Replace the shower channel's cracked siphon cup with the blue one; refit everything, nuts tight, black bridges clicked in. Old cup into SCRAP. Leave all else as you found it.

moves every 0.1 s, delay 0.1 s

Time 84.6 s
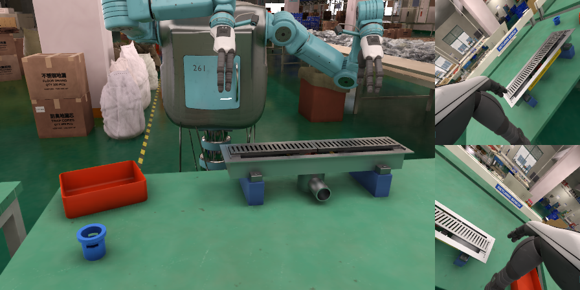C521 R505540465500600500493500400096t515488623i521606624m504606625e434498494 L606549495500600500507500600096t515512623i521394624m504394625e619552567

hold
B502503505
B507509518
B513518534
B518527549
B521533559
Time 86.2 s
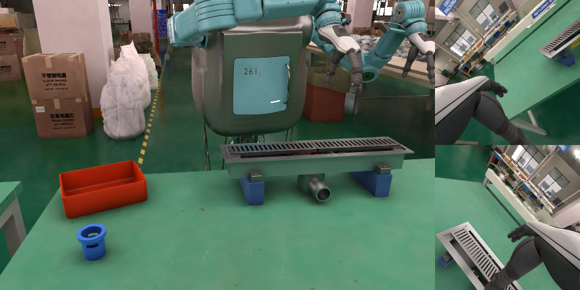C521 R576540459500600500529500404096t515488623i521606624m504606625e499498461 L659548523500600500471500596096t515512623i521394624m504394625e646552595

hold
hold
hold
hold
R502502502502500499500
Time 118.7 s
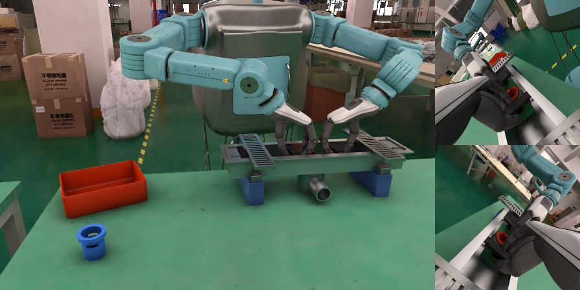C521 R547580445505600501599495512024t515527624i521567625m504567625e452524459 L575580449494600499599506511025t515473624i521433625m504433625e635530511

Rt500505500i500496500m500495500 Lt500494500m500505500
Rt500504500i500496500m500495500 Lt500495500i500505500m500505500
Rt500499500i500496500m500495500 Lt500501500i500505500m500505500
Rt500499500i500495500m500499500 Li500505500m500503500
Ri500497500 Lt501490497i500504498m500503498
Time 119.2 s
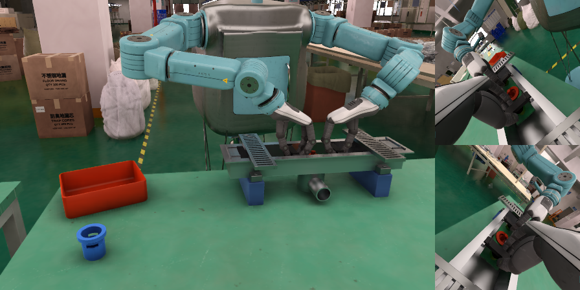C521 R547580445505600501599494512015t515531625i521561625m504561626e453524459 L575580449494600499599506511015t515470625i521440626m504440626e636530511

Rt501516495i499492497m500494497 Lt503474490i499513494m500507496
Rt503530488i499483492m501489495 Lt505462482i499521490m501511494
R499500500t505539480i498476488m501485493 Lt505460480i499524489m501513494
Rt505538481
R500498501i497476488 L499497501t504462480
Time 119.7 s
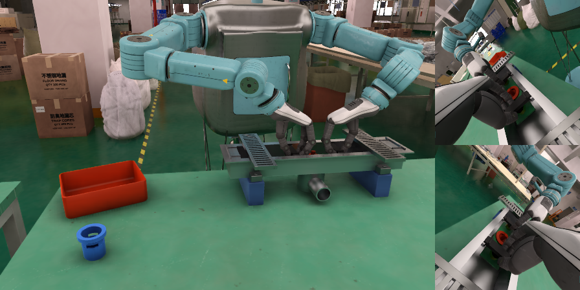C521 R547581445505600501599495512011t515534624i523559625m504560625e453524459 L575580449494600499599506511011t516466624i522441625m504440625e635530511

R500496501 L499495499i500524488m500514493
R499493501 L499493499
R500490501 L499490499
R500487501 L499487499
R499485501 L499484499e502489499
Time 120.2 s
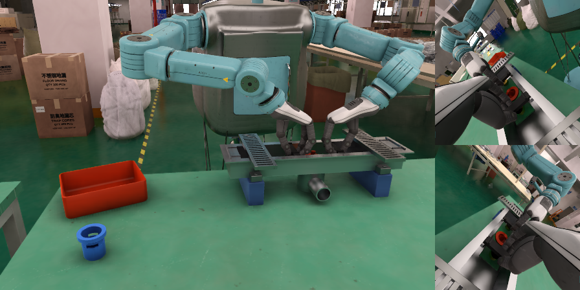C521 R547579445505600501599495511010t515534624i522559625m504560626e452524459 L575579449494600500599506511011t515466624i519441625m503440625e636530511

R499492500 L500491500
R501493498 L501493499
L500495500
R500498501
hold
